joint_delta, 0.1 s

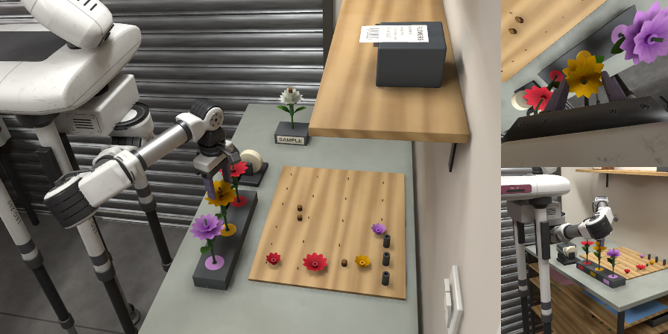R joints 87 103 -63 140 -61 96 -103, 503 -60 203, 0 0 -100, -32 -95 0, 60. Torso joints 635. Base. Camera 910 -976 997, -26 76 -60, 96 25 -10

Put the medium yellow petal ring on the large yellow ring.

R501497491505492495501498 B500500500
